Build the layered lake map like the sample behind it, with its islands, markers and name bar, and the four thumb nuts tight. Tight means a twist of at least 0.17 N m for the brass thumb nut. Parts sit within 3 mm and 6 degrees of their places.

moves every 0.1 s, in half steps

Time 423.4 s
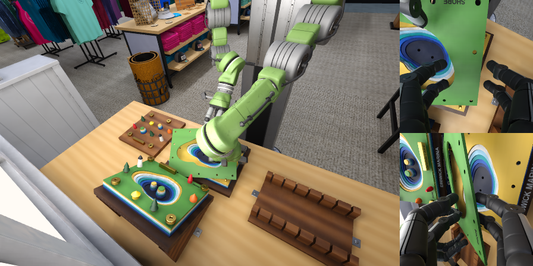C546 R501622369467575442536566565022t518481647i518519647m482519647r482481646e517595480 L514630345517588543598490482060t518538647i518462647m482462647r482538646e555560373

L503510507
L504508505
L503502503
hold
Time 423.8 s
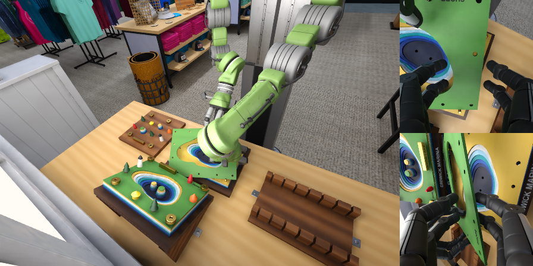C546 R501622369467575442536566565022t518481647i518519647m482519647r482481646e517595480 L514632346517588543598490482060t518538647i518462647m482462647r482538646e556561374

hold
Lt500497500i500503500m500503500r500497500
Lt500491500i500508500m500508500r500492500
Lt500488500i500512500m500512500r500488500
Lt500496499i500506499m500506499r500494499
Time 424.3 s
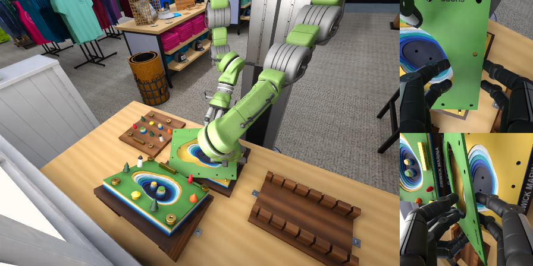C546 R501622369467575442536566565022t518481647i518519647m482519647r482481646e517595480 L514631346517588543598490482044t518530647i518469647m482469647r482530647e556561374

Lt500491497i500515496m500515496r500486496
Lt500480493i500528490m500528490r500472490
Lt500475492i500533488m500534488r500466488
L501498502t500476492m500533488
Li500533488r500467488
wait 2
R502500505
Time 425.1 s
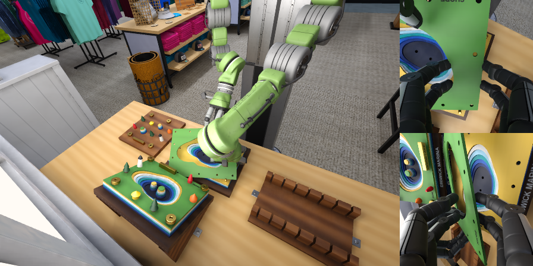C546 R501622369467575442536567565022t518481647i518519647m482519647r482481646e517595480 L514632346517588543598490482043t518529646i518470646m482470646r482529646e556561374

R502500510
R504496518
R505492526
R507488534
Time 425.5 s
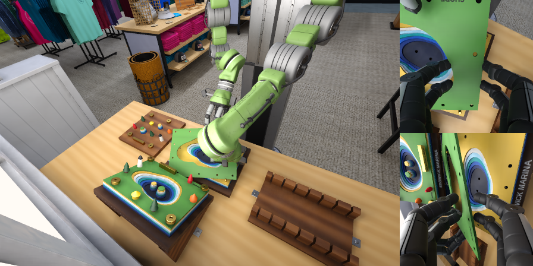C546 R502621374467575442536566565022t518481647i518519647m482519647r482481646e517595483 L514632346517588543598490482043t518529646i518470646m482470646r482529646e556561374

R507484541t500497500i500503500m500503500r500497500
R505482541t500493500i500507500m500507500r500493500
R499484538502500499500
R484488527507500497500
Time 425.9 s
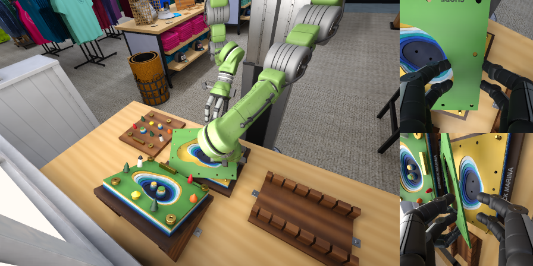C546 R502618381467575443537566565033t518476647i518524647m482524647r482476646e516593490 L514632346517588543598490482043t518529646i518470646m482470646r482529646e556561374

R466490517512500492500
R447490515519500489500
R436490518523500488500
R431490517525500487500
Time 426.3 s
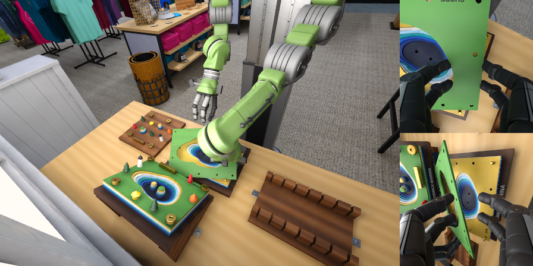C546 R490616385474585454542552574036t518474647i518526647m482526647r482474646e519593485 L514632346517588543598490482043t518529646i518470646m482470646r482529646e556561374

R429492518527502486500
R428492519527502486500
R430492520525500487500
R430490520525500487500
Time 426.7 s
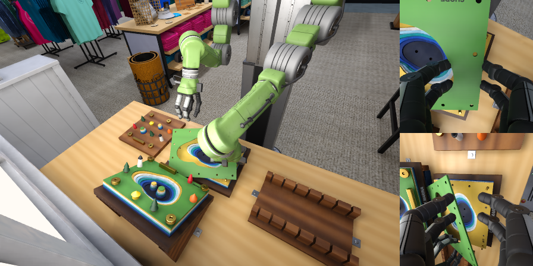C546 R475615390484594471546533582036t518474647i518526647m482526647r482474646e516591472 L514632346517588543598490482043t518529646i518470646m482470646r482529646e556561374

R429490518527500488500
R429490518527500488500
R429492518525500487500
R434492518523500488500
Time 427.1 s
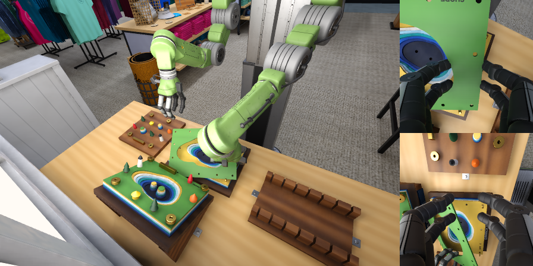C546 R460613394494599489549512586036t518474647i518526647m482526647r482474646e507584459 L514632346517588543598490482043t518529646i518470646m482470646r482529646e556561374

R442492517521500488500
R457492512516500493500e468448473 Le498500496
R475496509511500495500
R492498506
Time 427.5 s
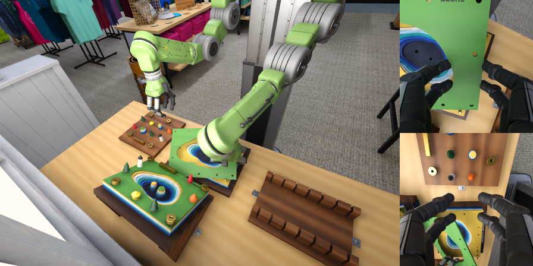C546 R452612396501600500549500587036t518474647i518526647m482526647r482474646e499574453 L514632346517588543598490482043t518529646i518470646m482470646r482529646e556561374

hold
hold
hold
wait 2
L502496504
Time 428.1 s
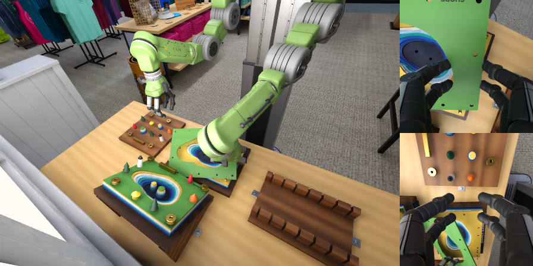C546 R452612396500600500549500587036t518474647i518526647m482526647r482474646e499574453 L514632346517588543598490482043t518529646i518470646m482470646r482529646e556562374

L502496505
L503492512
L505488517
L504486520
